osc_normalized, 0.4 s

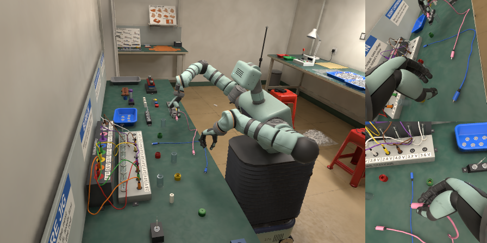R 564 -114 145, -19 71 -68, 72 -37 -59, 5, tips 13 29 104, 21 47 105, 5 47 105. L 476 212 141, 0 0 -100, -69 73 0, 20, tips 13 -23 104, 20 -56 105, 6 -56 105. Base. Camera 815 1125 747, -20 -87 -45, -98 20 5

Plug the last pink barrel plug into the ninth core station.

[0.015, -0.010, 0.004, -0.062, -0.031, 0.066, 1.00, 0.000, 0.000, 0.000, 0.000, 0.000, 0.000, 0.000, 0.000, 0.000, 0.047, -0.301, -0.128, -0.015, 0.008, 0.356, 0.47, 0.000, 0.000, 0.000, 0.000, 0.000, 0.000, 0.000, 0.000, 0.000, 0.000, 0.000, 0.000]
